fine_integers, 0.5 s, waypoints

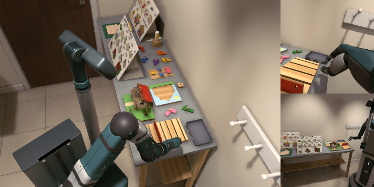R 102 541 898, -27 54 -80, 56 76 33, 7, tips 15 31 124, 15 62 125, 6 44 74. Base. Camera 466 -53 2072, -48 44 -76, 67 75 1
10220,54067,89820,-6950,-25435,-6537,695,1512,3099,12404,1549,6195,12546,638,4393,7408,0,0,0

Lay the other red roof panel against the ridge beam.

3439,51680,87823,-6474,-26642,-1902,685,1526,3096,12402,1535,6214,12481,634,4384,7408,-15,0,-8
